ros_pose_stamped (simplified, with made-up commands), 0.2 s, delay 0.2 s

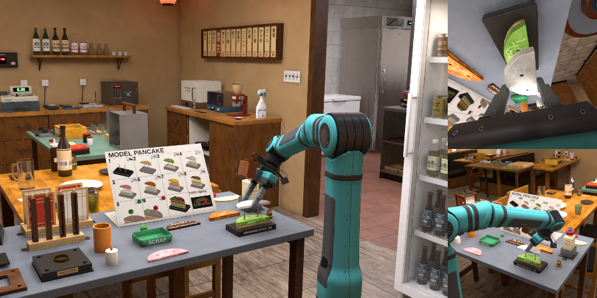R 569 1 112, -5 57 -82, -100 -9 0, 55. Base. Camera -963 861 645, 88 -43 -19, -44 -90 1
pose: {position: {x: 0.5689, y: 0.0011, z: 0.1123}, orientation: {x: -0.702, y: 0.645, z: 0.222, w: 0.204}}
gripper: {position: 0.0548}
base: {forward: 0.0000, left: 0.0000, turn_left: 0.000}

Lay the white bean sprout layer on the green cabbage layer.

pose: {position: {x: 0.5689, y: 0.0012, z: 0.0707}, orientation: {x: -0.705, y: 0.642, z: 0.224, w: 0.203}}
gripper: {position: 0.0449}
